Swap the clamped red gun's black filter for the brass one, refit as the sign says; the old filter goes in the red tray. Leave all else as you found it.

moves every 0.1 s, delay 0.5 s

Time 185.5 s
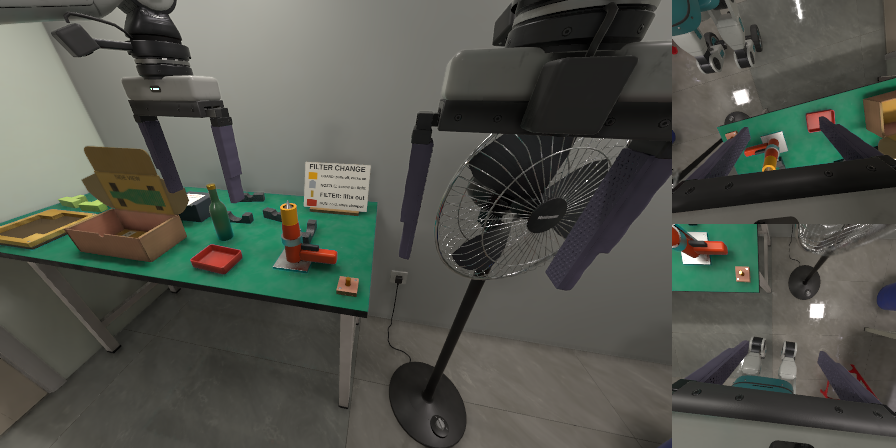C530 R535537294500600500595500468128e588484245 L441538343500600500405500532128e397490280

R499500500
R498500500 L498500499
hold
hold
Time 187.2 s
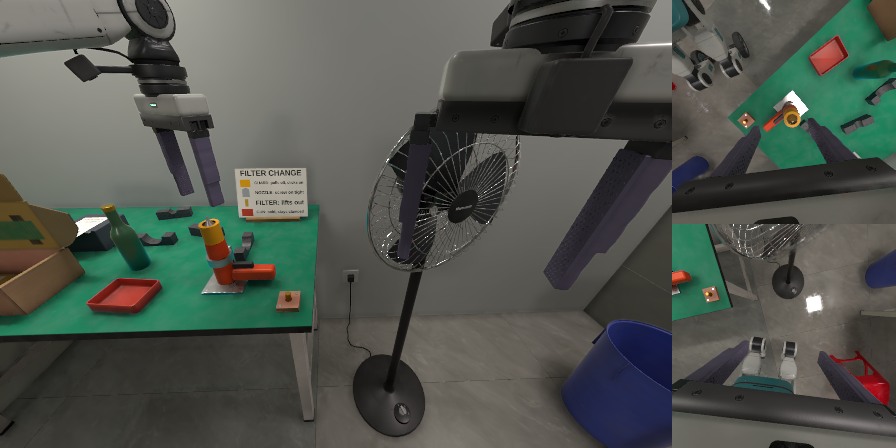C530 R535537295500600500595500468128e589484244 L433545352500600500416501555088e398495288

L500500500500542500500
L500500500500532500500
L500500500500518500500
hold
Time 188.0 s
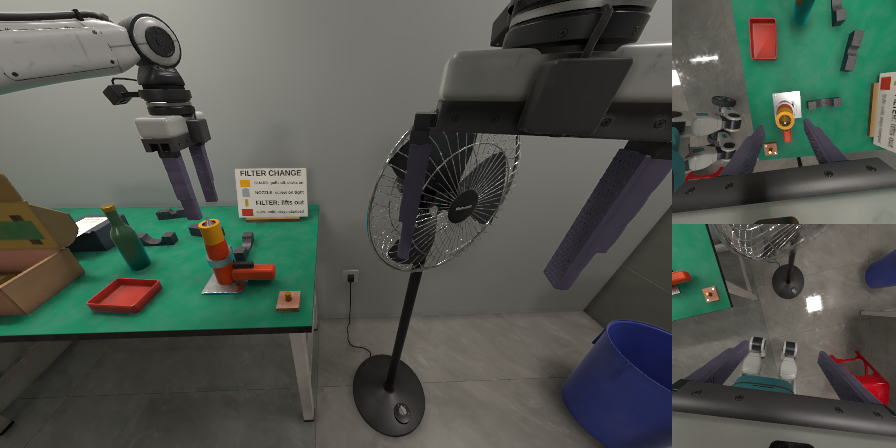C530 R535537295500600500595500468128e589484244 L431551354500600500500500600071e395501290

L498528501
L498523501
L499517501
L500509501
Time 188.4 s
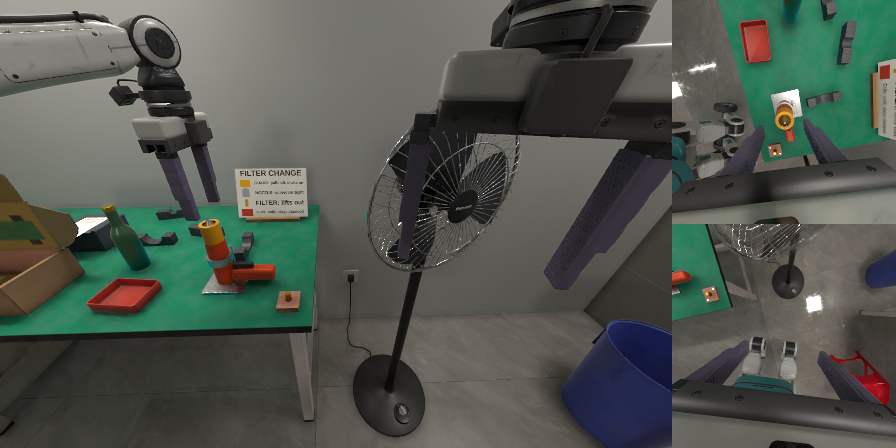C530 R535537295500600500595500468128e589484244 L431554354500600500502500600071e394503291

hold
hold
L500499500500499500460
L500500500500499500460
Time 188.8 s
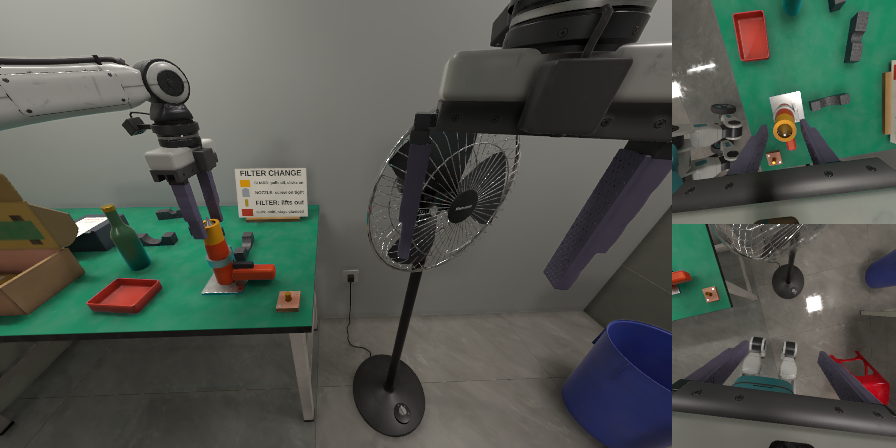C530 R535537295500600500595500468128e589484244 L431564354500600500502500600059e392506291

L500500500500500500460
hold
hold
L500500500500500500460
hold
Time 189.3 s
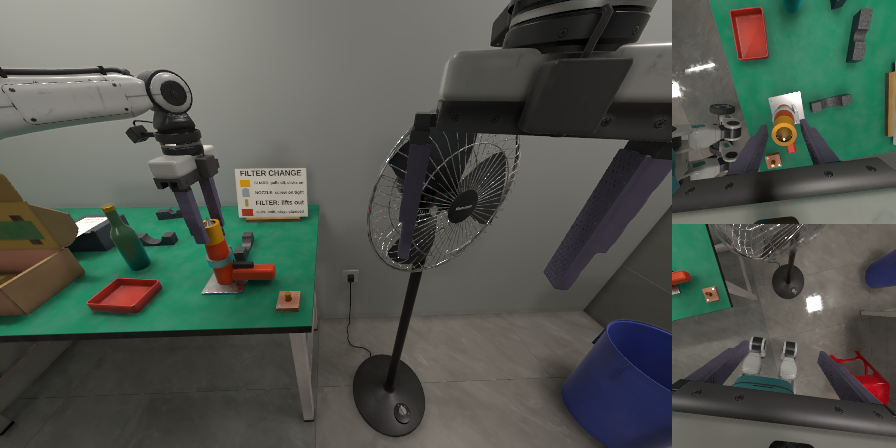C530 R535537295500600500595500468128e589484244 L430566355500600500502500600059e391507291

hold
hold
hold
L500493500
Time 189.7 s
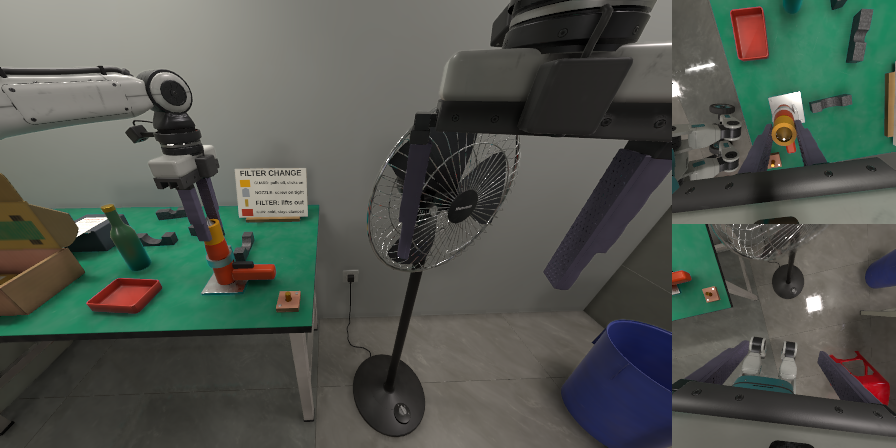C530 R535537295500600500595500468128e589484244 L430566355500600500502500600039e391507291

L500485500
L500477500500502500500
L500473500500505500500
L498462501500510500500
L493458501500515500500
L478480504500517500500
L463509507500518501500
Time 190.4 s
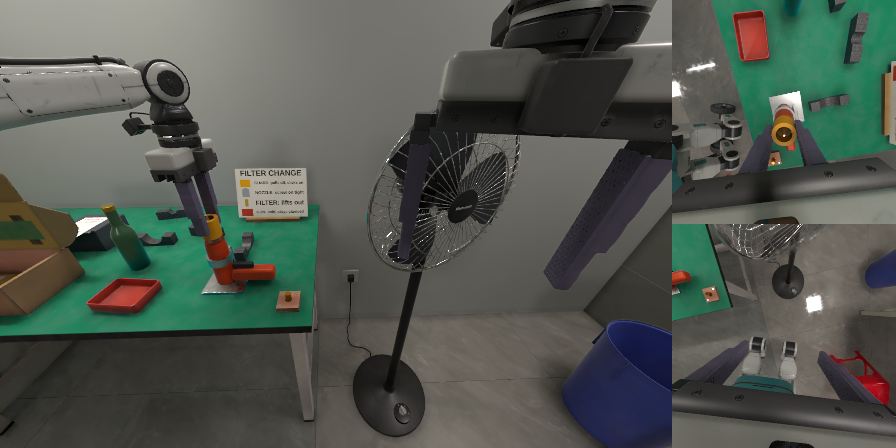C530 R535537295500600500595500468128e589484244 L430562355500600500502500600039e392505291

L459531508500518500500
L464540507500517500500
L471545505500517501500
L476548504500518501500
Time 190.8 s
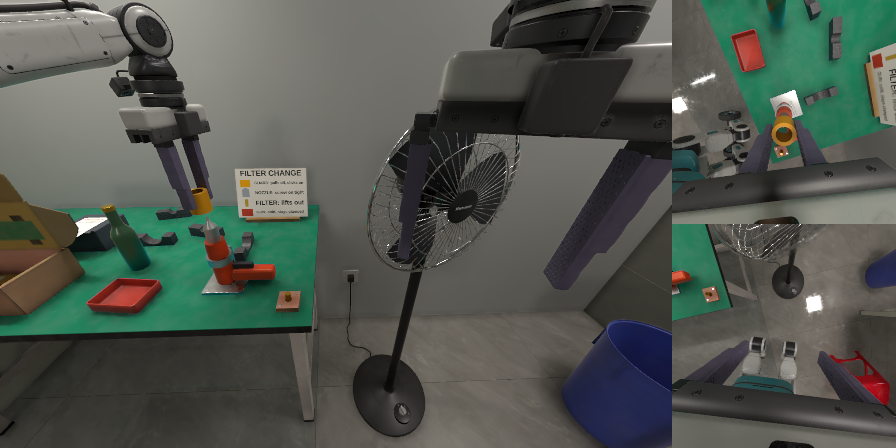C530 R535537295500600500595500468128e589484244 L428546355501600500520500598039e396500291

L481551504501518500500
L486551503501517500500
L490550502500512500500
L494546501500507500500
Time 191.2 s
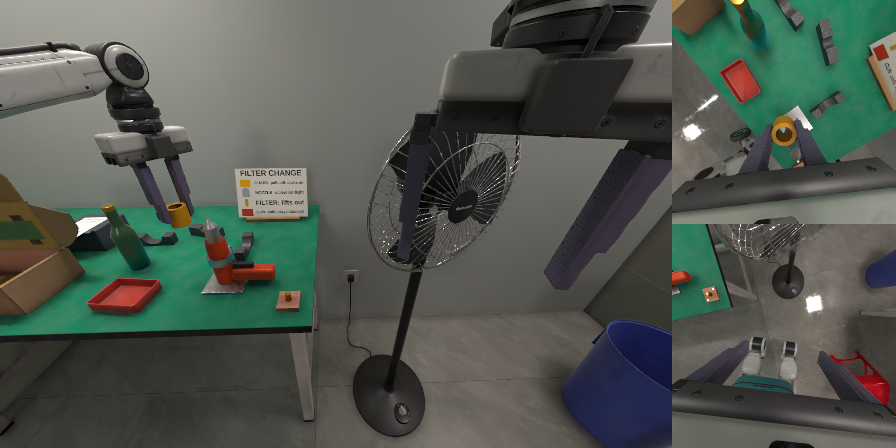C530 R535537295500600500595500468128e589484244 L412560358501600500545500590039e389508289

L497538500e495516500
L500529500501501500500
L500519500
L500512500
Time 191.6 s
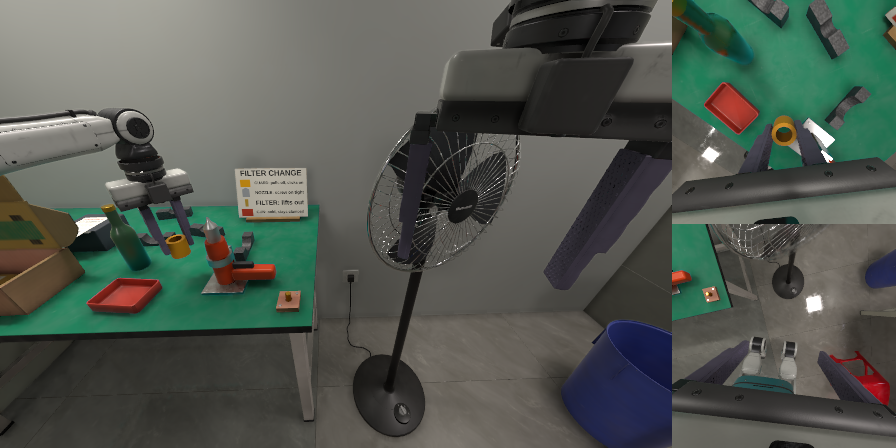C530 R535537295500600500595500468128e589484244 L404582360500600500566500575039e383518288

hold
hold
L500502500500500500515
hold
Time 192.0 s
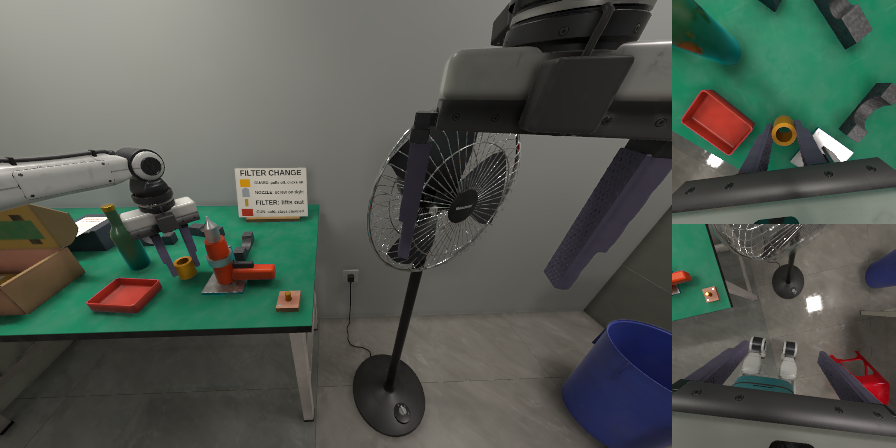C530 R535537295500600500595500468128e589484244 L403598360500600500569500572039e381524288

hold
hold
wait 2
L500497500
L500484500
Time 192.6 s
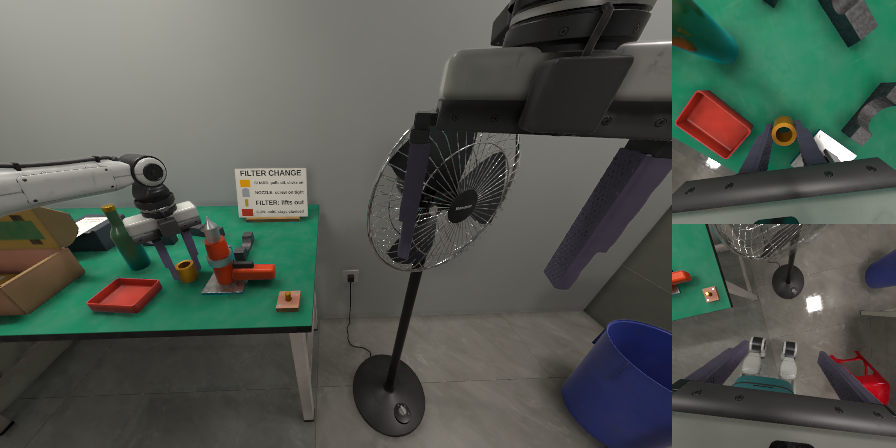C530 R535537295500600500595500468128e589484244 L403600360500600500569500572047e381525288

L501469500500501500494
L502457500500504500500
L503453500500507500500
L505454499500512500500
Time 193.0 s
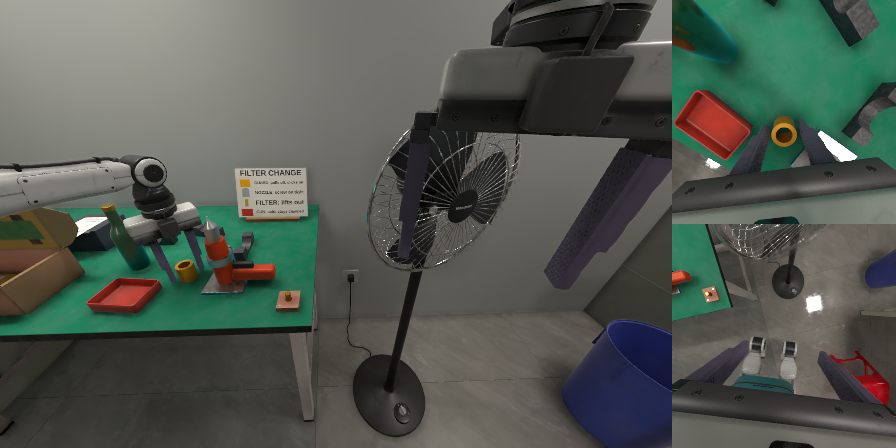C530 R535537295500600500595500468128e589484244 L403600360500600500569500572054e381525288

L508457498499517500500
L512459498499519500500
L515460498500518500500
L519462497500518500500
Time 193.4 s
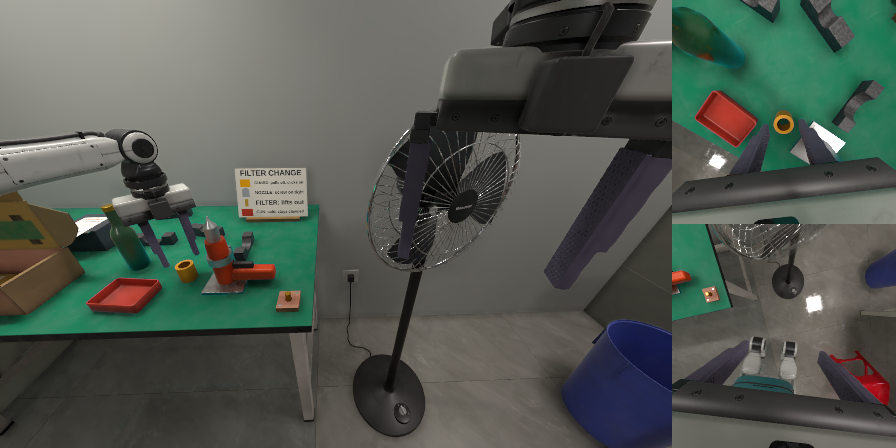C530 R535537295500600500595500468128e589484244 L403586360500600501572500569050e381521288

L522463496500518500500
L526467495499518500500
L530473494500518500500
L535485494500518500500
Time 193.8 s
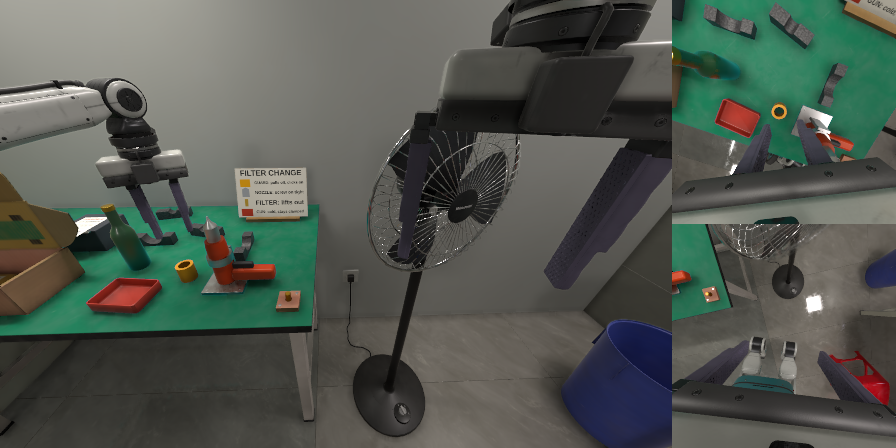C530 R535537295500600500595500468128e589484244 L409564359500600500589499546048e386512289

L535499493500518500500
L524519496500518500500e500507506
L511533498500518500500
L502537500499518499500
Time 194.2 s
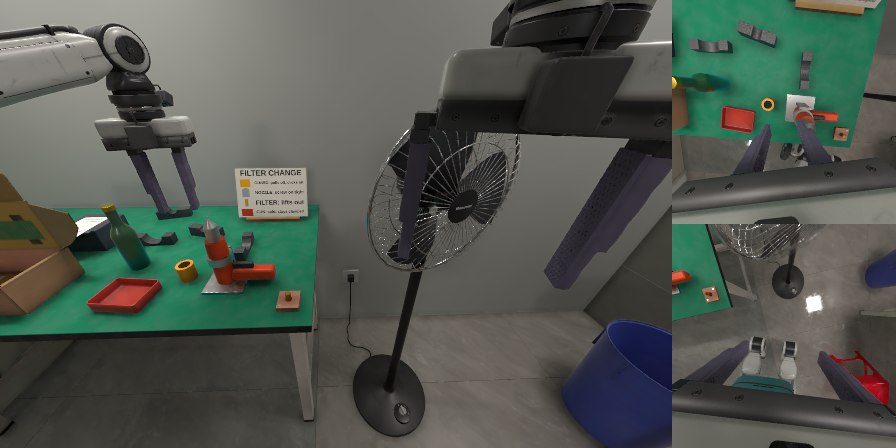C530 R535537295500600500595500468128e589484244 L418551357500600500597500523048e391506290

L500532500500518499500
L500524500500518500500
L500516500500517500500
L500509500500511500500
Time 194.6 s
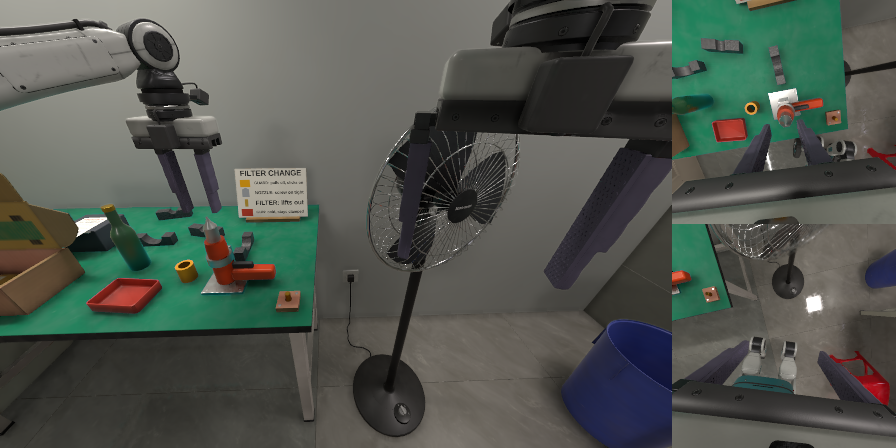C530 R535537295500600500595500468128e589484244 L430554355500600500600500496048e394505292

hold
hold
L500499500500500500460
L500499500500500500460
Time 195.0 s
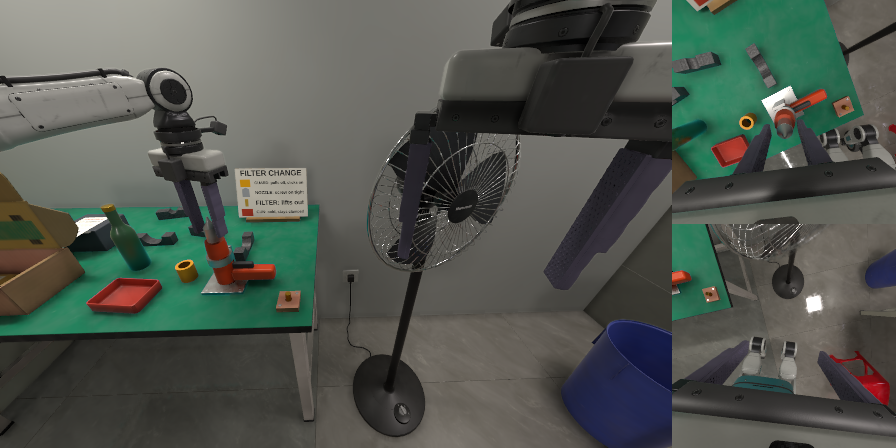C530 R535537295500600500595500468128e589484244 L430567355500600500594500466048e390511293

L500500500500499500460
hold
L500500500500500500462
hold
hold
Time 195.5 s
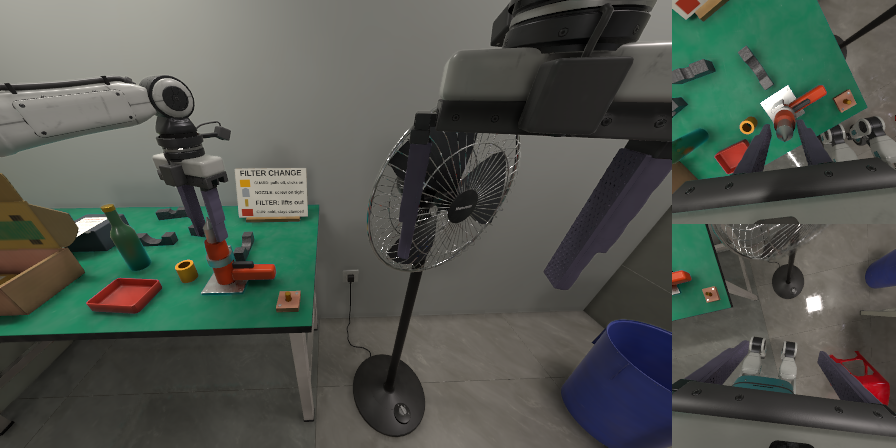C530 R535537295500600500595500468128e589484244 L430568355500600500593500462048e390512293

hold
hold
hold
L499500501500489500500
L499500501500476500500
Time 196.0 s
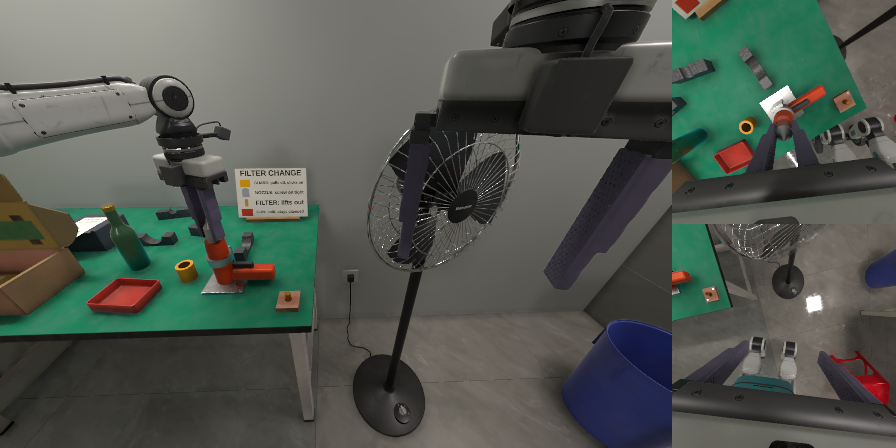C530 R535537295500600500595500468128e589484244 L431568355500600500593500463027e390512293

L499500501500461500500
L499500501500449500500
L499500501500444500500e500498499
L499500501500444500500
L499500501500444500500
L499500501500444500500
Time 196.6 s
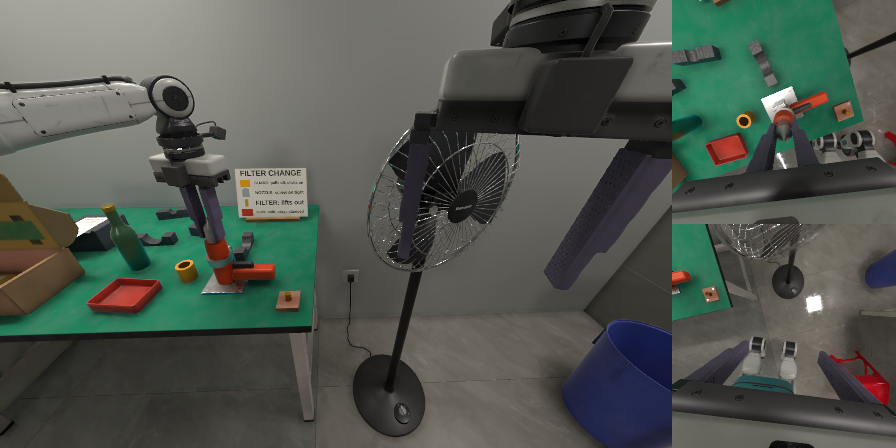C530 R535537295500600500595500468128e589484244 L431568355500600500600500495027e390511292

L499500500500444500500
L499500500500444500500
L499500500500444500500
L499500500500444500500
